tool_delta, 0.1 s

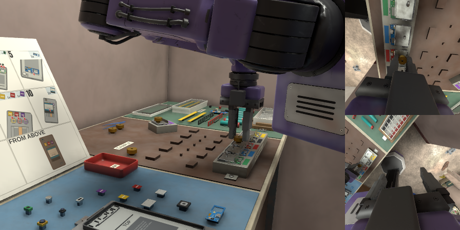R 438 -56 926, 0 100 0, 86 0 51, 94. L 173 203 738, 0 100 0, -87 0 50, 23. Base. Camera 252, 1 21 98, 100 -3 0

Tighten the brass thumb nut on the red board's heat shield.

R500500500 L501500500500500501489 B500500500
